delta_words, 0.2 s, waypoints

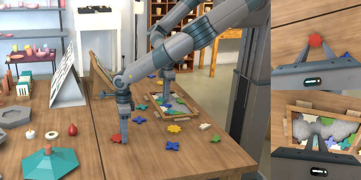R 171 650 1409, 0 100 0, 24 0 -97, 19. L -45 664 1044, 0 100 0, -16 0 99, 61. Base. Camera 683, 0 40 92, 100 -1 0

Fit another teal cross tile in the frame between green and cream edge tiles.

R down 4 cw 1 close 19 L right 1 down 3 away 1 tipaway 0 B500500500
